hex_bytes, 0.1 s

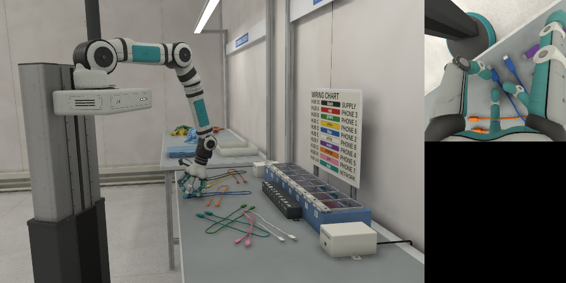R -116 497 1595, -35 94 -5, 93 35 14, 29, tips 0 -23 132, 109 -35 133, 13 18 132, -14 18 132, -110 -36 132. Base. Camera 1366, 0 16 99, 100 3 0

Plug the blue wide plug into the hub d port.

7FF811831800800800CE5800800800800800800800800800800800800800800800800800800
